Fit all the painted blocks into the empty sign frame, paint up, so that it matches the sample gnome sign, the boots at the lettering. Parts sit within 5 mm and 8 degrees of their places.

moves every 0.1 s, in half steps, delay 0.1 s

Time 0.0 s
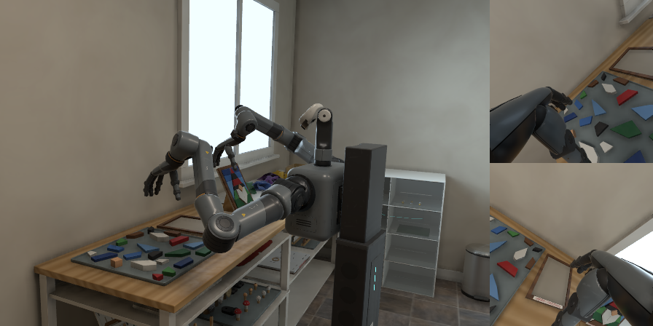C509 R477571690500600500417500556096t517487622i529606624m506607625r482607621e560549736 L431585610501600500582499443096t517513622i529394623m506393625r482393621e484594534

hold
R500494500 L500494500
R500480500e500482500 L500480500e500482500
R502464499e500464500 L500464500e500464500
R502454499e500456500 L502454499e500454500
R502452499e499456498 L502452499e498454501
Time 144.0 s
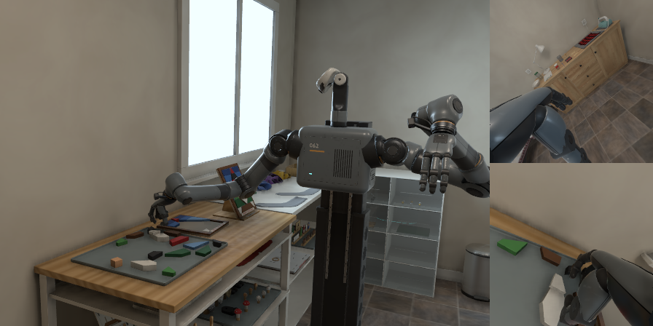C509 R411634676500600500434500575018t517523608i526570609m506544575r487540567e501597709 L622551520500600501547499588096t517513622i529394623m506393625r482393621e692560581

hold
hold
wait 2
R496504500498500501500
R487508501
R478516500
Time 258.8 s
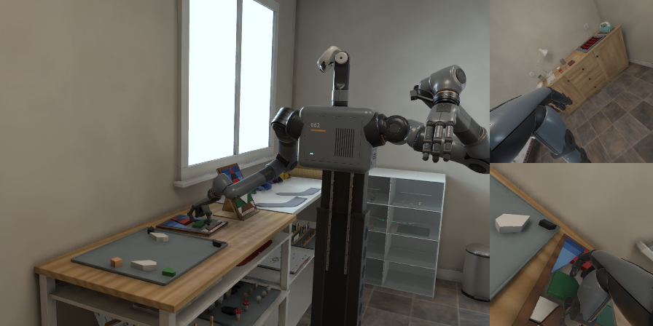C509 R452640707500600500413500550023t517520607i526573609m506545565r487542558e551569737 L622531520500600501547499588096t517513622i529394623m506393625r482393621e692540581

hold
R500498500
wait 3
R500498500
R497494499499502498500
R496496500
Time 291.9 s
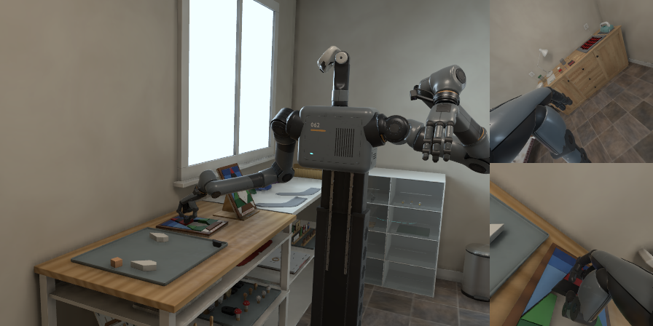C509 R436638717500600500415500553007t517529608i525560609m506545565r487542558e545581725 L622531520500600501547499588096t517513622i529394623m506393625r482393621e692540581

hold
hold
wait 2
R501500502
R501500504
R502502506501500502500
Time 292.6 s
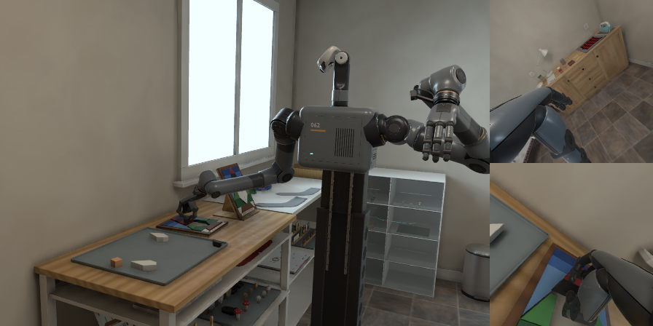C509 R436638717500600500415500552007t517529608i525560609m506545565r487542558e545580725 L622531520500600501547499588096t517513622i529394623m506393625r482393621e692540581

R501502508
R500504506
R501506502
R500506500
R500506500
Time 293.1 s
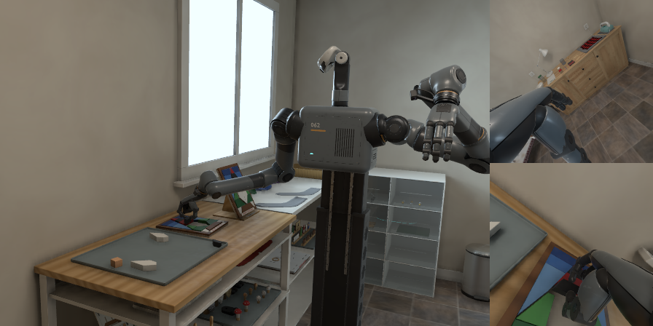C509 R437639719500600500415499552007t517529608i525560609m506545565r487542558e545581725 L622531520500600501547499588096t517513622i529394623m506393625r482393621e692540581

R500506500
R500508500
hold
R502502499
R503502501
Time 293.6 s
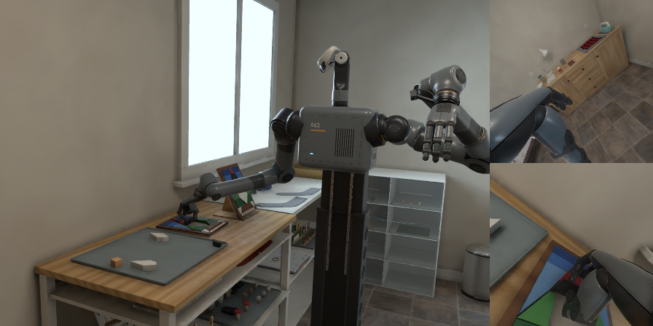C509 R437640719500600500415499552007t517529608i525560609m506545565r487542558e545581725 L622531520500600501547499588096t517513622i529394623m506393625r482393621e692540581

R501504502
R500504500
hold
R500504500
R498506501
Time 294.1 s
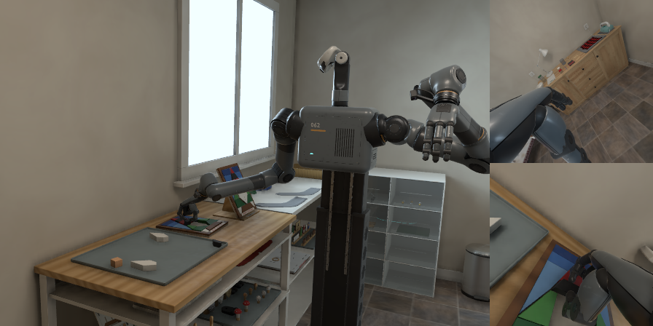C509 R437641719499600500415499552007t517529608i525560609m506545565r487542558e545581724 L622531520500600501547499588096t517513622i529394623m506393625r482393621e692540581

R500506500
R500506500
R500506500
R500504500
R498502501
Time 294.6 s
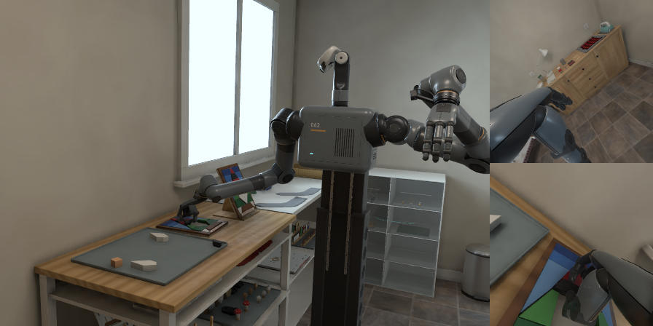C509 R437643719500600500415499552007t517529608i525560609m506545565r487542558e545581724 L622531520500600501547499588096t517513622i529394623m506393625r482393621e692540581

R496502500
hold
R498500501
R498500501
hold
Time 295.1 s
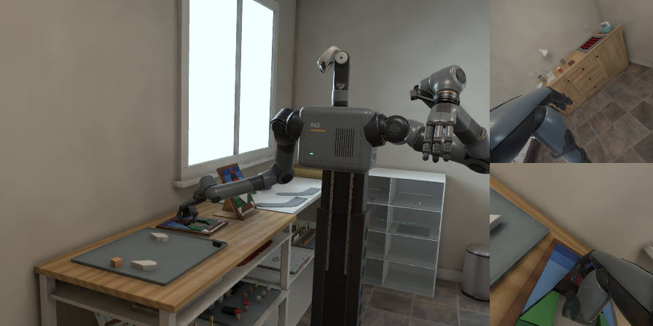C509 R436643719500600500415499552007t517529608i525560609m506545565r487542558e544582724 L622531520500600501547499588096t517513622i529394623m506393625r482393621e692540581

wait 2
Rt500502499i500498499
Rt501500500i500499500
Rt500499500i500501500
Rt500498500i500502500
Rt500497500i500503500
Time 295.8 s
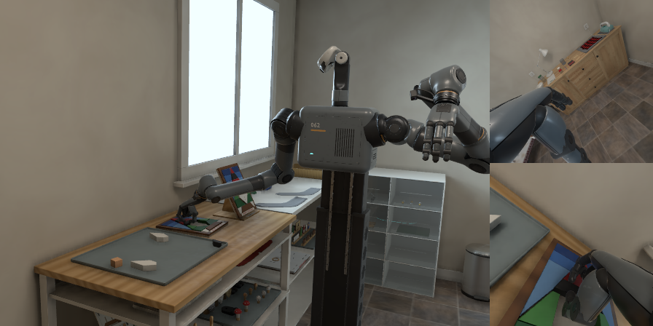C509 R436643719500600500415499552007t518528608i525560609m506545565r487542558e544582724 L622531520500600501547499588096t517513622i529394623m506393625r482393621e692540581

Rt499500500i501503500m500499503r500499503
Rt500501500m500500506r500499505
Rt500502500m500499507r500499505
Ri500501500m500500506r500499505
Rr500499504
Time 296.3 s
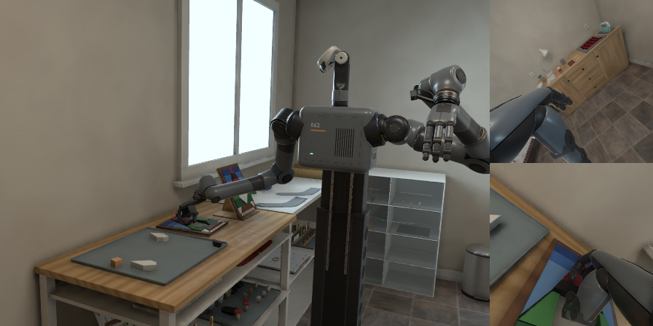C509 R436643719500600500415499552009t517528608i525563609m506544572r487541563e544582724 L622531520500600501547499588096t517513622i529394623m506393625r482393621e692540581

Rm500500502
R501494497t500499500i500502500
R500484496499498498500
R504476483499490498500
R511472463500480500500t500499500
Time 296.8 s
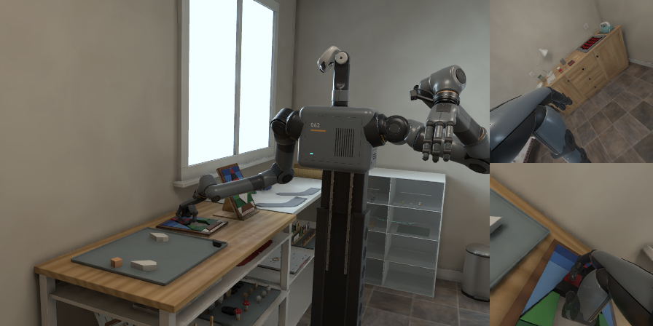C509 R436641718500600500414500551010t517528608i526565609m506544574r487540566e545581725 L622531520500600501547499588096t517513622i529394623m506393625r482393621e692540581

R519470441500466500500e516480524
R528468420500454500500e514474531
R536472408500448500500e515470533
R544480405497442499500
R551488406497440499500
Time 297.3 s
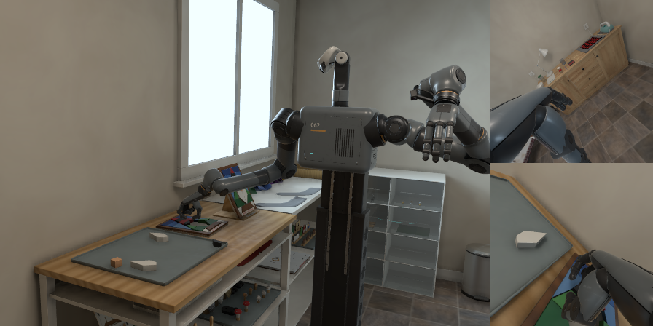C509 R443633698500600501401500515011t517527608i526566609m506544574r487540566e549574732 L622531520500600501547499588096t517513622i529394623m506393625r482393621e692540581

R557492411497438499500
R563496415499438498500
R568498421500436500500
R569504429498438501500
R567512441497444499500
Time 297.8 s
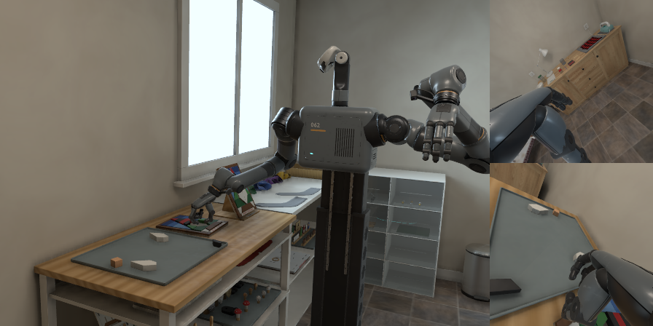C509 R459632675499600501410500457011t517527608i526566609m506544574r487540566e548563741 L622531520500600501547499588096t517513622i529394623m506393625r482393621e692540581

R559518453497452499500
R547520466499462498500
R532518478499474498500
R520514490499484498500
R509510496
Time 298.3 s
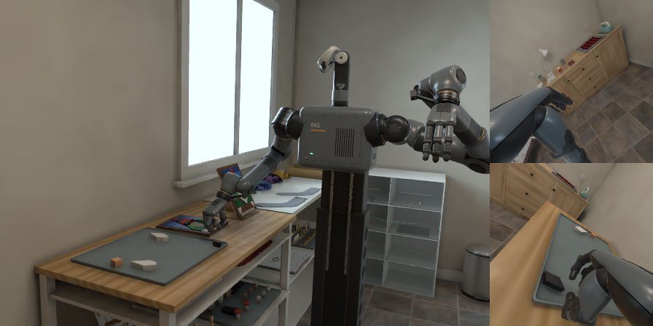C509 R472636664500600500430500428011t517527608i526566609m506544574r487540566e542557746 L622531520500600501547499588096t517513622i529394623m506393625r482393621e692540581

hold
hold
hold
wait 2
R500504494498498501500
R499508486
